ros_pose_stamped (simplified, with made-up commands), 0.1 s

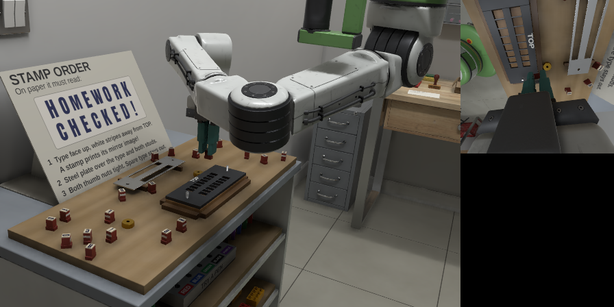R 696 98 100, 0 0 -100, 100 7 0, 13. Base. Camera 184 1010 487, 42 -84 -35, -88 -47 7
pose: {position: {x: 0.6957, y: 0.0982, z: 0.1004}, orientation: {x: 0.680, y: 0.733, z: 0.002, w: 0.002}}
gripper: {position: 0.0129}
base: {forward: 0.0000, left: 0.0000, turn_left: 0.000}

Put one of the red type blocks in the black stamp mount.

pose: {position: {x: 0.6724, y: 0.1148, z: 0.0961}, orientation: {x: 0.705, y: 0.709, z: 0.001, w: 0.002}}
gripper: {position: 0.0002}
base: {forward: 0.0002, left: 0.0000, turn_left: 0.000}
